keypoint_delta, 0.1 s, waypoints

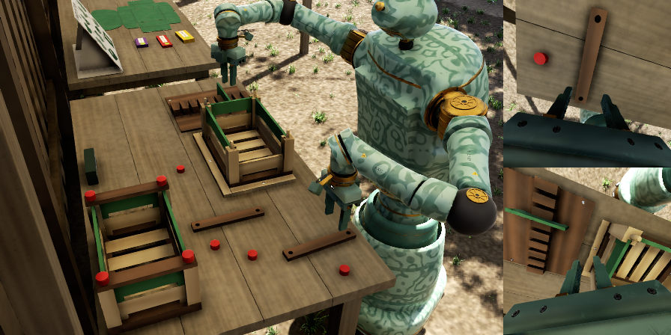R -76 699 1465, 0 100 -1, 79 -1 -61, 24. L 211 803 896, 0 100 0, -40 0 92, 54. Base. Camera 869, 0 59 81, 100 0 0

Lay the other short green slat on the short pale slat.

R501509530495499493506499511 L498499499502501500504500500 B500501499
